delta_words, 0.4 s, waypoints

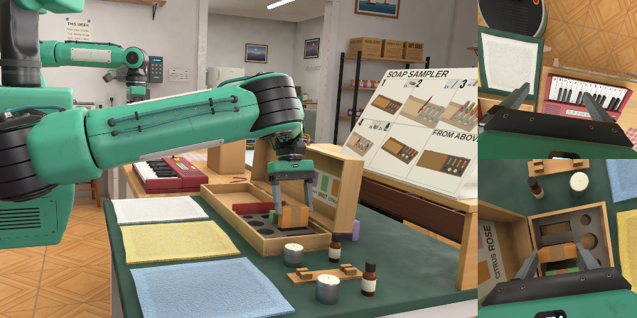R 153 301 1018, 11 96 -27, -94 1 -35, 74. L -338 140 1397, 0 100 0, -36 0 93, 110. Base. Camera 379, 1 17 98, 100 -5 0

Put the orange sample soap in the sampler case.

R down 14 close 6 L right 0 B500500500
